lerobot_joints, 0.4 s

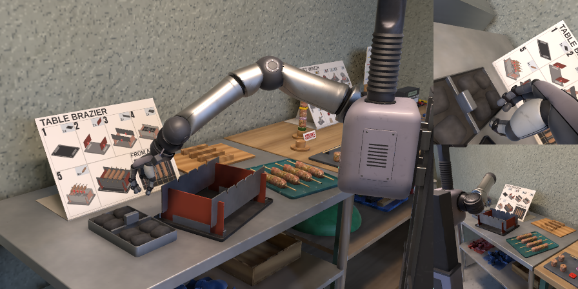R joints 114 -3 43 70 -88 -50 88, 619 53 114, 0 0 -100, 98 -22 0, 21, tips 13 25 104, 20 58 106, 6 58 105, -8 34 55. Torso joints 786. Base. Camera 84 1205 641, 27 -92 -30, -96 -29 2
{"j1.pos": 114.4, "j2.pos": -2.7, "j3.pos": 43.5, "j4.pos": 69.6, "j5.pos": -88.3, "j6.pos": -50.1, "j7.pos": 87.5, "grip.pos": 25, "thumb_x.pos": 13.3, "thumb_y.pos": 24.9, "thumb_z.pos": 103.9, "index_x.pos": 19.7, "index_y.pos": 57.8, "index_z.pos": 105.5, "middle_x.pos": 5.7, "middle_y.pos": 58.2, "middle_z.pos": 105.1, "ring_x.pos": -8.4, "ring_y.pos": 33.9, "ring_z.pos": 55.4, "t1.pos": 786.5, "forward.pos": 0.0, "left.pos": 0.0, "turn_left.pos": 0.0}

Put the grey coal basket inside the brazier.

{"j1.pos": 114.5, "j2.pos": -2.5, "j3.pos": 43.4, "j4.pos": 69.9, "j5.pos": -88.3, "j6.pos": -50.0, "j7.pos": 87.7, "grip.pos": 31, "thumb_x.pos": 12.5, "thumb_y.pos": 20.4, "thumb_z.pos": 104.6, "index_x.pos": 19.8, "index_y.pos": 57.5, "index_z.pos": 105.5, "middle_x.pos": 5.7, "middle_y.pos": 58.4, "middle_z.pos": 105.2, "ring_x.pos": -8.4, "ring_y.pos": 33.9, "ring_z.pos": 55.4, "t1.pos": 786.5, "forward.pos": 13.0, "left.pos": 93.6, "turn_left.pos": -5.8}
